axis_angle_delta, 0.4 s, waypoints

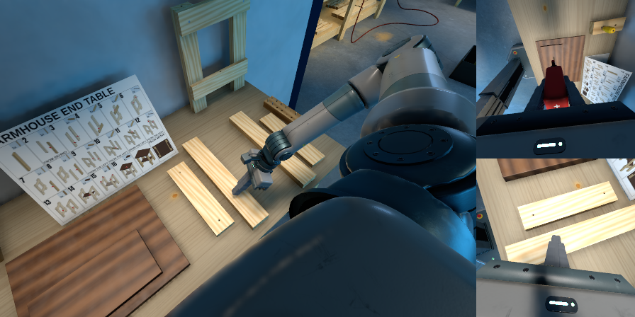R 396 -306 58, 25 43 -87, 86 -50 0, 0. L 471 394 509, 0 -31 -95, 100 0 0, 42. Base. Head -42 54. Camera 108 -48 798, 43 -39 -81, -68 -74 0

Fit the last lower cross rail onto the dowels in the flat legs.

right position: 0.6 -3.9 3.2; rotation: -0.24 0.40 -0.88 7.5; gripper: 7.7
left position: -0.1 0.0 0.2; rotation: 0.50 -0.51 -0.70 0.9; gripper: 3.2
base: 0.0 0.0 0.0
head: 0.9 -0.2
